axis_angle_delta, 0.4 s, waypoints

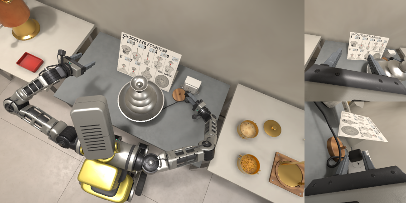R 553 -336 74, 57 82 -3, 8 -2 100, 39. L 435 247 420, 85 -24 -47, -27 -96 0, 78. Base. Camera 4 -233 1263, 34 10 -93, 30 -95 1

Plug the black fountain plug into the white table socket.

right position: 0.2 -0.2 -0.4; rotation: -0.17 -0.50 0.85 1.7; gripper: 3.0
left position: 0.0 0.0 0.0
